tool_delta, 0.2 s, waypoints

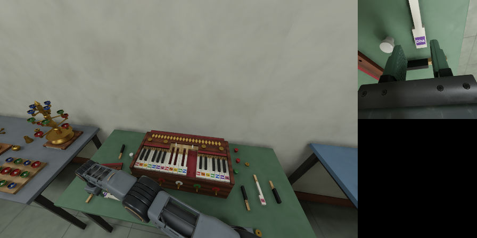R -398 724 314, 0 100 1, -22 1 -98, 40. Base. Camera 792, 0 62 79, 100 0 0

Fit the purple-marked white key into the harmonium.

R523503516500500500486 B500500500
